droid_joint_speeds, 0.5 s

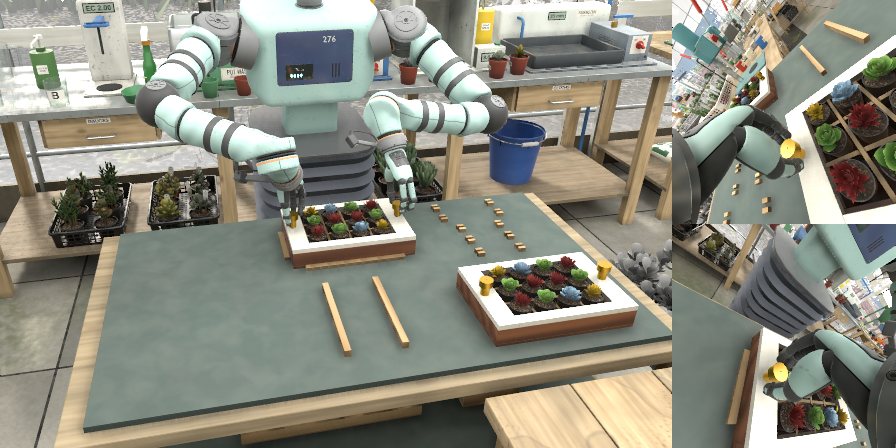R joints 74 43 -72 82 151 -106 -69, 431 -116 90, -1 1 -100, -88 47 1, 32, tips 13 17 105, 18 62 106, 3 62 105. L joints 51 41 -58 124 72 -132 138, 431 116 90, 0 0 -100, -97 -26 0, 32, tips 13 -17 104, 18 -61 106, 4 -62 105. Torso joints 272. Base. Camera 1549 -258 699, -85 18 -49, 21 98 0

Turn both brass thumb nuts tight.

[0.27, -0.36, -0.29, -0.11, 0.21, -1.05, -0.81, 0.59, 0.000, 0.000, 0.000, 0.000, 0.000, 0.000, 0.000, 0.000, 0.000, 0.00, 0.00, 0.00, 0.00, 0.01, -0.01, 0.01, 0.61, 0.000, 0.000, 0.000, 0.000, 0.000, 0.000, 0.000, 0.000, 0.000, -0.001, 0.000, 0.000, 0.000]
